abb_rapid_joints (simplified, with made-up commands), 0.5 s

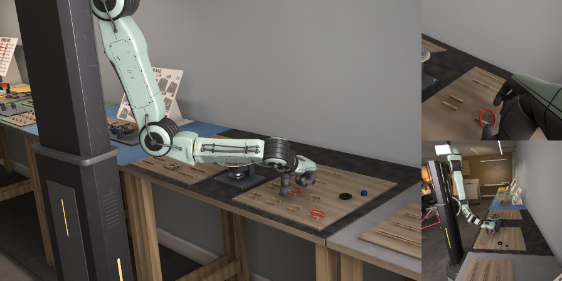R joints 63 7 82 50 -75 -59, 448 -325 20, 24 24 -94, 97 -13 21, 26, tips 22 25 129, 22 88 130, 8 52 89, -13 48 80. Torso joints 791. Base. Camera -893 -1220 691, 70 65 -29, 66 -75 -8
MoveAbsJ [63.2,7.2,81.7,50.1,-74.9,-59.4], v10, fine, tool0;
g_MoveTo 26.5;
Set_thumb [22.1,24.6,128.7];
Set_index [22.3,87.9,130.0];
Set_middle [8.3,52.5,89.3];
Set_ring [-13.3,48.5,79.5];
Set_torso [791.1];
Set_base [0.0,0.0,0.0];

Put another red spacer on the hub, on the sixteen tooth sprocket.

MoveAbsJ [62.7,7.4,78.7,50.5,-72.6,-61.5], v40, fine, tool0;
g_MoveTo 26.7;
Set_thumb [22.3,24.9,128.4];
Set_index [22.3,87.9,129.9];
Set_middle [7.8,52.5,89.4];
Set_ring [-13.3,48.5,79.6];
